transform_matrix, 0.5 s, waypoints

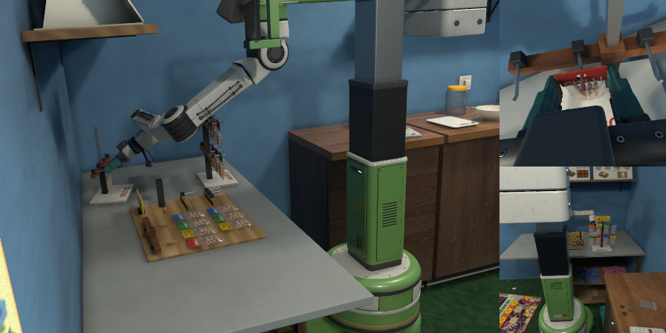R 874 -365 934, 79 -21 -57, -26 -97 0, 55. Base. Camera 899 1550 1459, -29 -91 -29, -95 31 -6
matrix: 0.554 -0.257 0.792 0.874 -0.147 -0.967 -0.210 -0.365 0.819 0.000 -0.574 0.934; gripper: 0.055
base: 0.000 0.000 0.000

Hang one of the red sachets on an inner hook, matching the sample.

matrix: 0.554 -0.258 0.792 0.874 -0.148 -0.966 -0.211 -0.365 0.820 0.000 -0.573 0.932; gripper: 0.049
